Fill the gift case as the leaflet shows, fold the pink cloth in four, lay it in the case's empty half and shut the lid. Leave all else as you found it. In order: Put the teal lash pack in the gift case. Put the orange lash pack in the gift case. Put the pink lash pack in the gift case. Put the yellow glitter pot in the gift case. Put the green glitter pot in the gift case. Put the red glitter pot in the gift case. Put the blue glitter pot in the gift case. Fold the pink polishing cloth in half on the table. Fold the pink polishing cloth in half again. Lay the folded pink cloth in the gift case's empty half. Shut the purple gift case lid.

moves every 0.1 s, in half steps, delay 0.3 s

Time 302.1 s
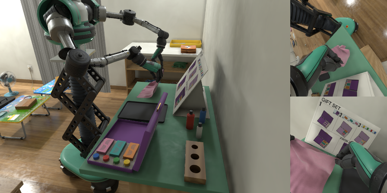C526 R519606522521595522596483480000t513540625i520549625m504548626r487547622l472549609e428558453 L530605571540585467590456496000t509458624i520453625m504447627r487453622l473451610e472529632

R542524489e520500517 L543526491
R536522490 L537522493
R521512493 L521514497
hold
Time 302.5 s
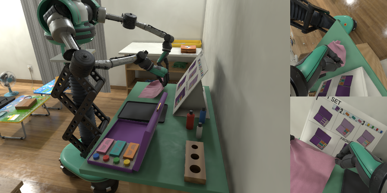C526 R529612519521595521596483480000t513540625i520549625m504548626r487547622l472549609e432560457 L539612569540585467590456496000t509458624i520453625m504447627r487453622l473451610e473534616

hold
hold
hold
R488478502502500500500 L489478505498500502500
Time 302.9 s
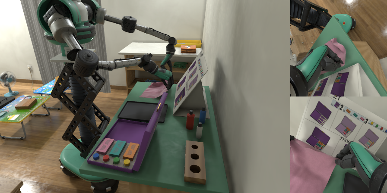C526 R532615518521595522596483480000t513540625i520549625m504548626r487547622l472549609e433560459 L543614568540585467590456496000t509458624i520453625m504447627r487453622l473451610e472536609

R473456505 L473456507495502505500
R463444505 L464442510493504507500e504462579
R461442505502498500500 L461440509491504507500
R461442505 L461440507491504507500
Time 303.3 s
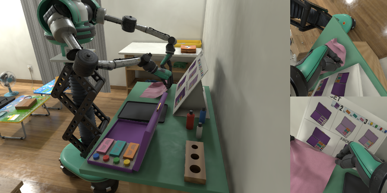C526 R531612519521595522596483479000t513540625i520549625m504548626r487547622l472549609e432559456 L541611568540585466590456496000t509458624i520453625m504447627r487453622l473451610e473533617

R461444505502500500500 L461442507493504509500
R457446507502500498500e485478474 L459446509493504509500
R453450508504498501500 L452448510491504509500
R452456510504496502500 L446452511491504511500
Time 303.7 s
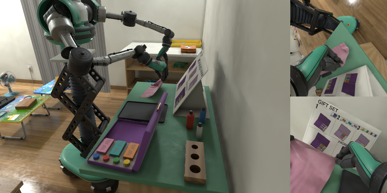C526 R522599520522595523596483480000t513540625i520549625m504548626r487547622l472549609e428555451 L533599570535585460592460495000t509458624i520453625m504447627r487453622l473451610e472526631

R450460512505492505500 L440458512492502515500e484482546
R448466511505492505500 L436466514492502517500
R446470509505492505500 L433470516492502519500
R446474511505490505500 L431472515492502519500
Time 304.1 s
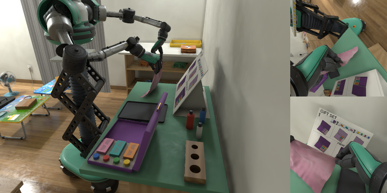C526 R512589522521594526597484481000t513540625i520549625m504549626r487547622l472549609e424551446 L522588572528584454594466495000t509457624i520453625m504447627r487453622l473451610e469523643

R444476513505490505500 L429474515492502519500
R444476513505490505500 L429474515492502519500e472496543
R446476513505492505500 L429476515492502517500e473494541
R450478512505492505500 L436476514492502515500e473496537
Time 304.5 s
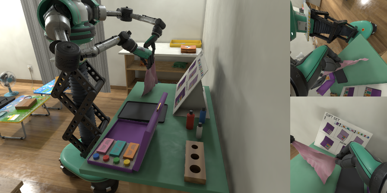C526 R500583525516594531598487487000t513540625i520549625m504549626r487547622l472549609e419546441 L507582575517584449597478496000t509458624i520453625m504447627r487453622l473451610e463522653

R459482509505492505500 L448480511492502515500
R477488505 L469488506
hold
R500500500
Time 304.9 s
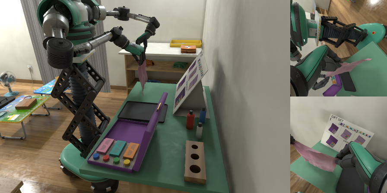C526 R489578527512593536599491492000t513540625i520549625m504549626r487547622l472549609e415542437 L493577578507582444599489496000t509458624i520453625m504447627r487453622l473451610e457522661

hold
hold
hold
hold
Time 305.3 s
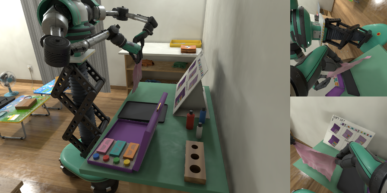C526 R487577528510592537599492493000t513540625i520549625m504549626r487547622l472549609e414541437 L490577578504582442600492496000t509458624i520453625m504447627r487453622l473451610e457522661

hold
hold
hold
hold
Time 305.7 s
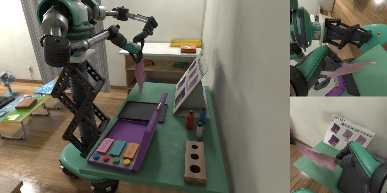C526 R487577528510592537599492493000t513540625i520549625m504549626r487547622l472549609e414541437 L490576578504582442600492496000t509458624i520453625m504447627r487453622l473451610e457522661

hold
hold
hold
hold
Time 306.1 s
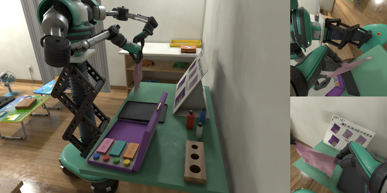C526 R487577528510592537599492493000t513540625i520549625m504549626r487547622l472549609e414541437 L490577578504582442600492496000t509458624i520453625m504447627r487453622l473451610e457522661

hold
hold
hold
hold
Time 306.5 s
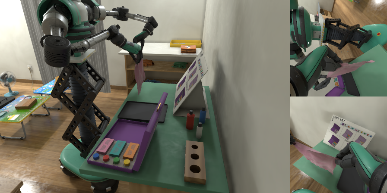C526 R487577528510592537599492493000t513540625i520549625m504549626r487547622l472549609e414541437 L490577578504582442600492496000t509458624i520453625m504447627r487453622l473451610e457522661

hold
hold
hold
hold
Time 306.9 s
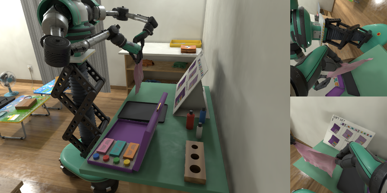C526 R487577528510592537599492493000t513540625i520549625m504549626r487547622l472549609e414541437 L490576578504582442600492496000t509458624i520453625m504447627r487453622l473451610e457522661

hold
hold
hold
R504516497500502500500 L508516499500502502500
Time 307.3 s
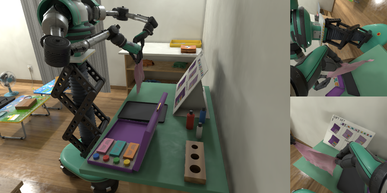C526 R487577528510592537599492493000t513540625i520549625m504549626r487547622l472549609e414541437 L490577578504582442600492496000t509458624i520453625m504447627r487453622l473451610e457522661

R511532495500504500500 L521532497500504502500
R517536494500506500500 L529536494502506502500
R523534491498506502500 L533534492
R530530490498506502500 L537530491500502500500
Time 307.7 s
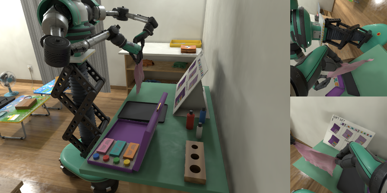C526 R487579527510592537599492492000t513540625i520549625m504549626r487547622l472549609e414543437 L491579578503582442600493495000t509458624i520453625m504447627r487453622l473451610e458523659

R534524490498504502500e517508510 L541526491500502498500
R535522492496504503500 L543522491
R537520491496506503500 L544522489e521504458
R537522491496506503500 L544522489500500498500
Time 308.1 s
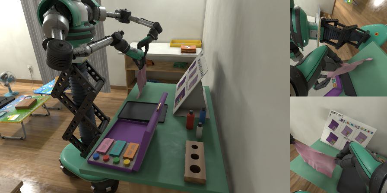C526 R493587525511593535599493488000t513540625i520549625m504549626r487547622l472549609e416546440 L499586576501582442599493492000t509458624i520453625m504447627r487453622l473451610e464527651

R537522491496504501500 L544522489501500496500
R537522491496504501500 L544524489503498492500
R538522489 L542522489505496491500
R537522491496502499500 L540522489505494491500
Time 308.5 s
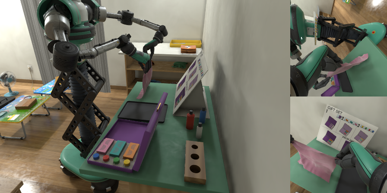C526 R501592523509594532599495485000t513540625i520549625m504549626r487547622l472549609e421549443 L509591574501582443599493491000t509458624i520453625m504447627r487453622l473451610e468529642

R536522490496502499500 L540524489505494489500
R536524490496504499500 L540524489505494489500
R536526490496504499500 L539524491505494489500
R536526490 L539526491505494489500
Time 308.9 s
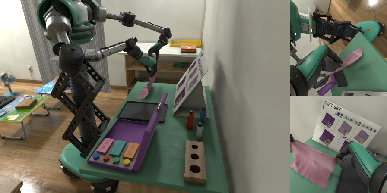C526 R509597522509595529598495483000t513540625i520549625m504549626r487547622l472549609e425552447 L518596572507583445599487493000t509458624i520453625m504447627r487453622l473451610e471531633

R536526490498502500500 L537528491505492489500
R536526490496502498500 L536528490505492489500
R536528490 L536528490508492487500
R533528492498502498500 L536528490508492487500
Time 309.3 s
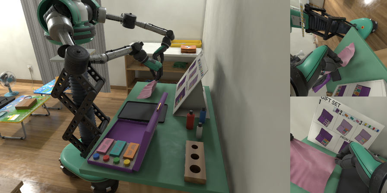C526 R517603519510596527598495482000t513540625i520549625m504549626r487547622l472549609e428554451 L527602569516585449598480497000t509458624i520453625m504447627r487453622l473451610e472533624

R531528492498504498500 L536528490506492487500
R527524493499502496500e513504512 L532520488504494486500e494520455
R521518493 L523516493503494490500e490528464
R517514494498502498500 L514516498505494493500e491524475
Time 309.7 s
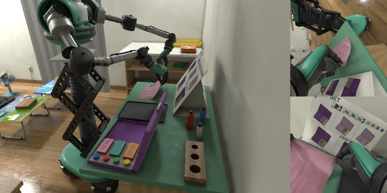C526 R525609518511596525598494480000t513540625i520549625m504549626r487547622l472549609e431557455 L535608568526585454596471501000t509457624i520453625m504447627r487453622l473451610e473535614

R510510497 L508514501505496495500e494516485
R504504499 Le499506496
L502500502
hold
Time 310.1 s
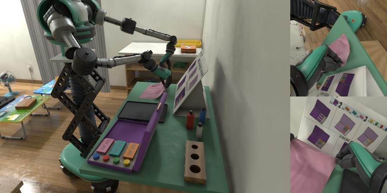C526 R530613517513596523598492479000t513540625i520549625m504549626r487547622l472549609e433557457 L540612566533584457594465504000t509457624i520453625m504447627r487453622l473451610e471540607

hold
hold
R481508504496502487500 L492510503501502492500
R463516509493506475500 L479518507502504484500
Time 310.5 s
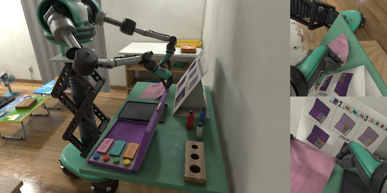C526 R530613517513596523597492479000t513540625i520549625m504549626r487547622l472549609e433558457 L540613566534584458593465504000t509457624i520453625m504447627r487453622l473451610e471540607

R452518514492506469500 L466520512503506480500
R452516514492506469500 L462518511503506478500
R452518512493506473500 L461518509502504482500
R454520512497506479500 L461518507504504486500
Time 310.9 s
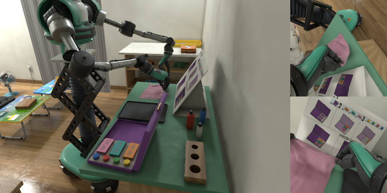C526 R524616518528594519594477477000t513540625i520549625m504549626r487547622l472549609e426562456 L537615567541581459590456501000t509457624i520453625m504447627r487453622l473451610e468547622

R456520511496504485500 L463518507505504489500
R456518511496504487500e473514503 L463518509505504489500
R456518513496504487500 L463518509505504489500
R458518513496504487500 L463518509505504489500
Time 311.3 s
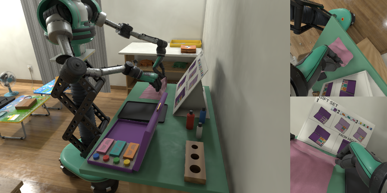C526 R515620520543589514588461475000t513540625i520549625m504549626r487547622l472549609e417568457 L529619569549577460584446497000t509457624i520453625m504447627r487453622l473451610e462551635

R460520513498504488500 L466518510503504490500
R464520510497502490500 L471520508503504492500e487500525
R471520508497502492500 L475518507503504494500
R475520507497502494500 L477518507502502496500
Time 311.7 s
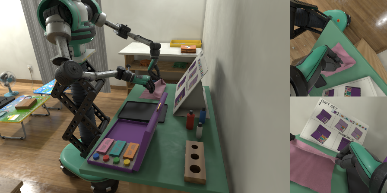C526 R506623523552585510583452473000t513540625i520549625m504548626r487547622l472549609e411572458 L522623571554574461579439493000t509457624i520453625m504447627r487453622l473451610e458553643

R475520507497502494500 L477520505502502496500
R475520507499502494500 L479520505502502496500
R477520505499502494500 L479518505502504496500
R479520505497500494500 L481518506502504496500
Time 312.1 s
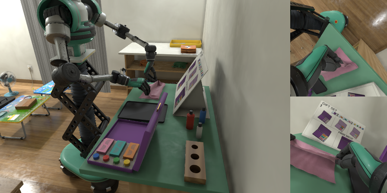C526 R500628525557582508580447473000t513540625i520549625m504548626r487547622l472549609e407574460 L516627572556573462576436490000t509457624i520453625m504447627r487453622l473451610e455553646

R485512504 L487512504
R494504501
hold
hold
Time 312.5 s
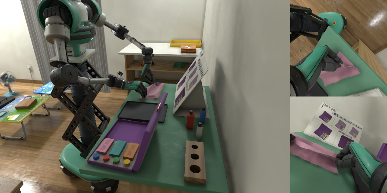C526 R496631526560579506578443474000t513540625i520549625m504548626r487547622l472549609e405576462 L513631573557572461574434487000t509457624i520453625m504446627r487453622l473451610e454554648

R498498500
R496496501t503512495i500496498m500500498r500505500l499505501 L500496500t507491497i500502499m500503497r499495501l498495500
R494496501t502496499i501510501m500511500r499517502l498514501 L500496502t506507500i501488502m500492498r499487501l497485501
R494496499t502484500i500519501m500524502r500519500l500520500 L499494504t506519501i500480502m500487499r499479500l499479500
R494496499t502481500i500519500m500519500r501517499l501519499 L493494505t506522501i500478500m501488499r500485499l501483499
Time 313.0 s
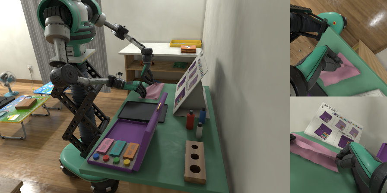C526 R496631526560579506578443474000t513540625i521549625m504549625r487549622l472550610e405576462 L513631573557572461574434487000t509457624i521452625m504446627r487452622l472450610e454554648

R494494499t500486500i500514499m500511499r501510499l502511499 L489494509m500490499r501492499
R490494501i500506499l501505499 L488494513t500506500i500494499r501494500l501495500
R486492500t500499500i500502500 L486492516t500501500m500497500
R480488501e497494490 L481490520
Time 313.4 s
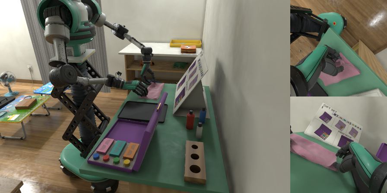C526 R494630526560580506578443474031t515524624i521569625m504570625r488570622l472572609e404575462 L512630575557572462574434487031t515477624i521430625m504432625r487433622l472429609e453554650

R475484503 L479486522
R471470502 L479472522
R474456499501498504500 L481460520500498502500
R485458494502488512500 L493464511499490510500
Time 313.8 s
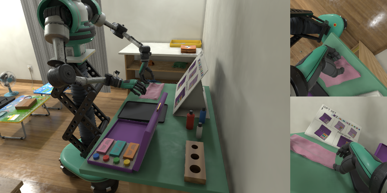C526 R490628526560579506578443474034t515522624i521572625m504571625r488572622l472574609e403574459 L508628579557572462574434487035t515478624i521429625m504429625r487428622l472426610e450552655

R499468492503480521500 L506474501497482520500
R509472489505476523500 L515480492497478524500
R511472489505474525500 L519482490499478524500
R511472489505474525500 L520482488499478524500
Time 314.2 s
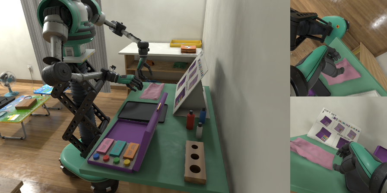C526 R486620525553584512584450479034t515522624i521571625m504572625r488572622l472574609e401568452 L506620582555576465579440493035t515478624i521429625m504429625r487428622l472426610e449549658

R513470490505476523500 L522480489497478522500
R511474491503480521500 L522480489497478522500
R509480493502484516500 L524480487497478524500
R505488495503490510500 L524480487497478524500
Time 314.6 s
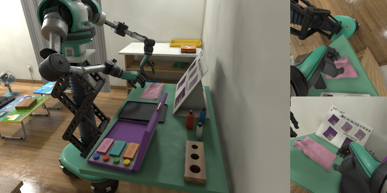C526 R489615523533592523594467495034t515523624i521571625m504572625r488572622l472574609e405557443 L510617579545584471589455508035t515478624i521429625m504429625r487428622l472426610e454549652

L522482487499480522500
L517484490500482518500
R500500500 L513486492498486514500
L508492497499492508500
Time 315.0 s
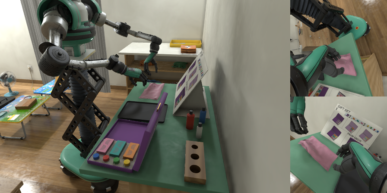C526 R489612522524594526597475502034t515523624i521571625m504572625r488572622l472574609e408552440 L514613577534591476593472524035t515478624i521429625m504429625r487428622l472426610e459549644

hold
L500500500
hold
R500500502498498500500t500497500i500503500m500503500r500503500l500503500 L500500498500498500500t500503500i500497500m500497500r500497500l500497500
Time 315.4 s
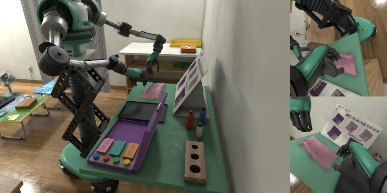C526 R489612522524593526597475502034t515523624i521571625m504572625r488572622l472574609e408552440 L516611576529593478593478530035t515478624i521429625m504429625r487428622l472426610e461549641

R499500508492492497500t500491500i500509500m500509500r500509500l500509500 L501502494500492502500t500508500i500492500m500492500r500491500l500492500
R500500516486484496500t500487500i500512500m500512500r500512500l501510501 L502504488499486504500t500512500i500488500m500488500r500488500l501488500
R499500524482476496500 L505506480499480506500
R498500528480472495500l500504500 L505506476501474508500l500496499
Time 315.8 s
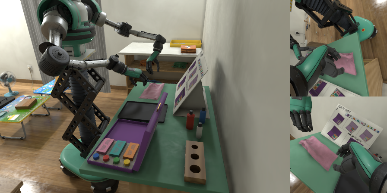C526 R489612523524594525596474505041t515519624i521575625m504575625r488576622l472578609e408552440 L516611575529593478592479533041t515481624i521425625m504425625r487424622l472422610e461549641

R498500530478470495500e529498508 L505506474501472510500
R498498530477470493500 L505506474499472508500
R498498530477468493500l500501500 L505508474499472508500
R496502532478468495500 L503508474499472508500e506502487
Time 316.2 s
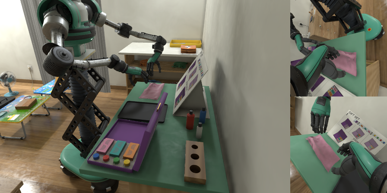C526 R489612528523596515592473528060t515509624i521584625m504584625r488584622l472586609e413552442 L517613571526595484586484548059t515490624i521416625m504416625r487416622l472414609e462550637

R498500532478470495500 L505506474499472508500
R498500530477470493500 L507506475501472508500
R498500530477470493500 L505508474501472510500
R496502528478470495500 L505506474499472508500
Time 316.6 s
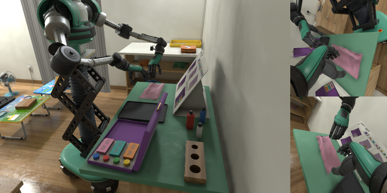C526 R489613535526597504582476553060t515509624i521584625m504584625r488584622l472587609e419553445 L518615565523597488575490566059t515490624i521416625m504416625r487416622l472413609e463551634

R496500530478470495500 L505508474499472508500
R496500530478470495500 L505508476499472508500
R496500530478470495500 L505510478499472508500
R496502530476470495500 L505510478499472508500
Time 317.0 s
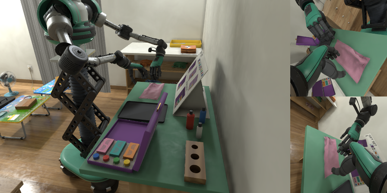C526 R488613540531595494566483573060t515509624i521584625m504584625r488584622l472587609e426553448 L519616560518598493560495580059t515490624i521416625m504416625r487416622l472413609e463553630

R496502530477470493500 L505512478501472508500
R496500530479470493500e539488523 L505516478501472508500
R496500528478472495500 L506528469499476506500
R498500528478472495500 L507540461499480504500
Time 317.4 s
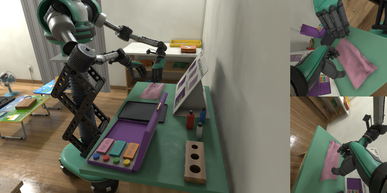C526 R488613547537592486547495588060t515509624i521584625m504584625r488584622l472587609e434552453 L520619555513599496541498591059t515490624i521416625m504416625r487416622l472413609e462554628

R497502524482476496500 L506542467501484504500
R498500516486482496500 L503534476502490502500
R499500508 L502518488500494500500
hold
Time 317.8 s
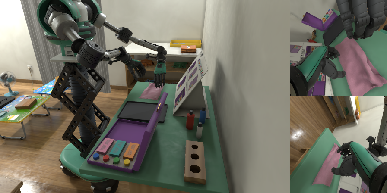C526 R488613552544587480528508596060t515509624i521584625m504584625r488584622l472587609e442550458 L522627548508600498526500596059t515490624i521416625m504416625r487416622l472413609e462557619

R498498502500500500500 L500500502
hold
R500500500 L500502500
L500510498
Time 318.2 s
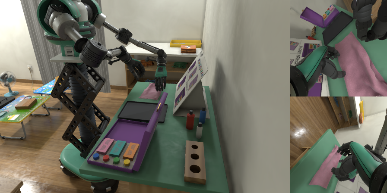C526 R487613553546586479524511596060t515509624i521584625m504584625r488584622l472587609e443549459 L522629547508600498524500597059t515490624i521416625m504416625r487416622l472413609e462557617

L499518496
L498520498
L498518498
L500512500
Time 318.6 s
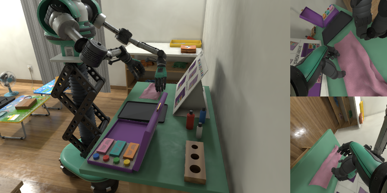C526 R487613553546586479524511596060t515509624i521584625m504584625r488584622l472587609e443550459 L522631546508600498524500597059t515490624i521416625m504416625r487416622l472413609e462558616

L500508500
hold
hold
hold
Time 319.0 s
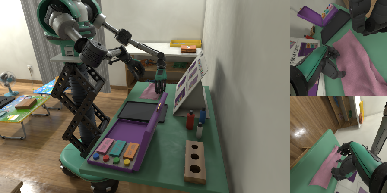C526 R487613553546586479524511596060t515509624i521584625m504584625r488584622l472587609e443549459 L522634546508600498524500597059t515490624i521416625m504416625r487416622l472413609e461558614

L500508502500500500500
L500508502496500499500
L500506502i500499501
hold
hold
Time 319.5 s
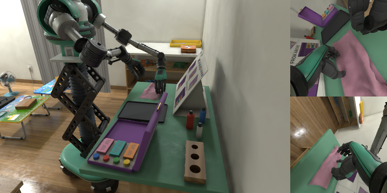C526 R487613553546586479524511596060t515509624i521584625m504584625r488584622l472587609e443550459 L522634546508600496524502597060t515491624i521416625m504416625r487416622l472413609e461559614

L500508502
Li500500499
hold
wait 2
Lt499501500
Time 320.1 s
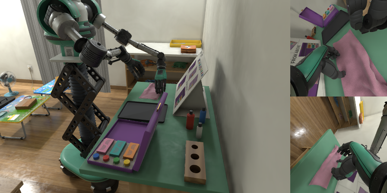C526 R487613553546586479524511596060t515509624i521584625m504584625r488584622l472587609e443550459 L522634546508600496524502597060t515490624i521416625m504416625r487416622l472413609e461559614

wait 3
L500506502i500500501
Lt499501501
hold
L500508502502500500500i499500500
L500508502
Li500499500r500501500l500502500
Lt500496499i500501500m500501500r500505500l500505500
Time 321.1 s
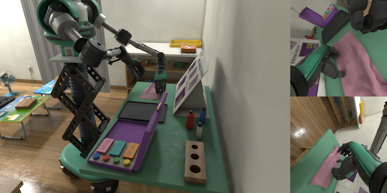C526 R487613553546586479524511596060t515509624i521584625m504584625r488584622l472587609e443550459 L522634546508600496524502597059t515490625i521416626m504416625r487416622l472413609e461559614

Lt500491499i500504500m500503500
L500506502t501484498i500508499m500505499l500503500
Lt501483498i500511499m500506499r500503500l500503500
Lt501485498i500512499m500507499r500505500l500505500
